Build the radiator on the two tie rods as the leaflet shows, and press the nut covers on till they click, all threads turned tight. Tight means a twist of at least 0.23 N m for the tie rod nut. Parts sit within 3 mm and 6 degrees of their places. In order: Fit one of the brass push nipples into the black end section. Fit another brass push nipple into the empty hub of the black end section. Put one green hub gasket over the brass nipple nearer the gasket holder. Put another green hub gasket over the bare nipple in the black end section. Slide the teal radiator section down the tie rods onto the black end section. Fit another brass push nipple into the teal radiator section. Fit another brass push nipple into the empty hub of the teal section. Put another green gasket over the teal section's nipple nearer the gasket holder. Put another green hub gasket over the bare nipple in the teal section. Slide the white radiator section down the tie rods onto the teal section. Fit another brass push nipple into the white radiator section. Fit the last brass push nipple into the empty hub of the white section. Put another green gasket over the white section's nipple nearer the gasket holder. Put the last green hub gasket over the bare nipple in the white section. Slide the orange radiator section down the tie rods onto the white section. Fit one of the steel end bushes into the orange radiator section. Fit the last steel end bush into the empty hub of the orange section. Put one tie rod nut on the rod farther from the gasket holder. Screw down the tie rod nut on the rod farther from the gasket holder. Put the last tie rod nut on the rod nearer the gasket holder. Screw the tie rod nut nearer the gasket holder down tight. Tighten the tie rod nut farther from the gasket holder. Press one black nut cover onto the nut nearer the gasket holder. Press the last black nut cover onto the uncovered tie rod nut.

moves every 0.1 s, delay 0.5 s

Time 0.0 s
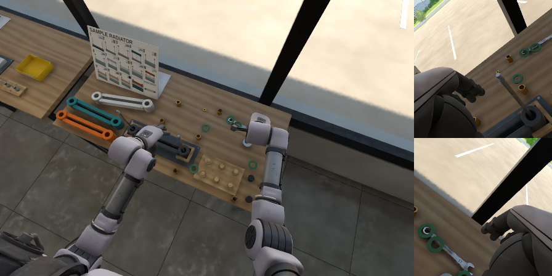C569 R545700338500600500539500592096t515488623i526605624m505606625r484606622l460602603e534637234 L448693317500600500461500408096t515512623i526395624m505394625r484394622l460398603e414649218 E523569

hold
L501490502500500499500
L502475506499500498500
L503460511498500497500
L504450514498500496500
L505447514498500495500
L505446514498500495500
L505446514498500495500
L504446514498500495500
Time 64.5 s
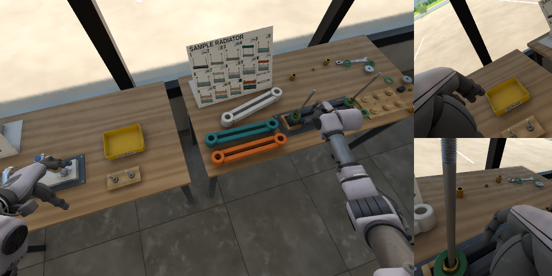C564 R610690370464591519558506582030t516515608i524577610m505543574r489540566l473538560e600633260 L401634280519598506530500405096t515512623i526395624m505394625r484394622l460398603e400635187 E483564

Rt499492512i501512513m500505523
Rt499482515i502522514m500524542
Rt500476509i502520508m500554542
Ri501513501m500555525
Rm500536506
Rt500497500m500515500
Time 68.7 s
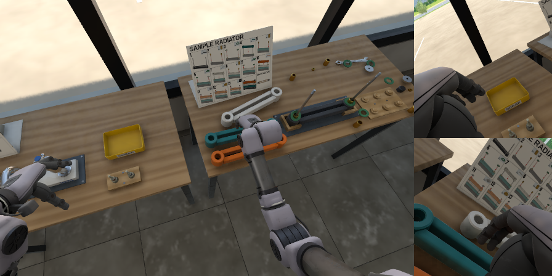C564 R533691346500600500473500596059t515510624i524584625m505584625r489540566l473538560e552650244 L401634280519598506530500405096t515512623i526395624m505394625r484394622l460398603e400635187 E483564

R508506520
R511510528
R510513528
R507518521
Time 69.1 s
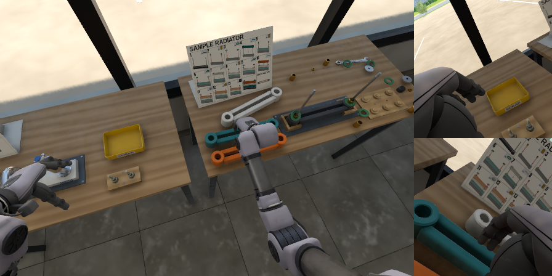C564 R532694346500600500472500596059t515510624i524584625m505584625r489540566l473538560e552650243 L401634280519598506530500405096t515512623i526395624m505394625r484394622l460398603e400635187 E483564

R504520511
R502522503
R500521500
R500520500
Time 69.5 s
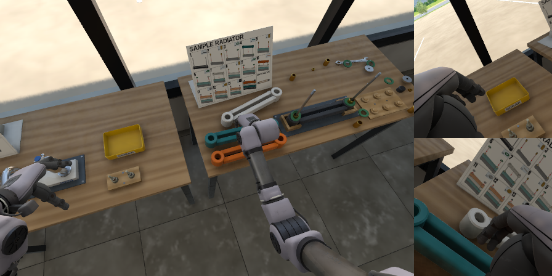C564 R535696353500600500472500596059t515510624i524584625m505584625r489540566l473538560e553648250 L401634280519598506530500405096t515512623i526395624m505394625r484394622l460398603e400635187 E483564

R499518500
R500513500
hold
hold
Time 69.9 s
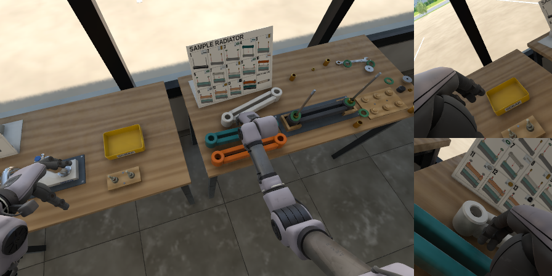C564 R537704358500600500472500596059t515510624i524584625m505584625r489540566l473538560e554646256 L401634280519598506530500405096t515512623i526395624m505394625r484394622l460398603e400635187 E483564

Rt500501500i500499500m500499500
Rt500504500i500495500m500495500
Rt500505500
Rt501500500i500495500m500495500
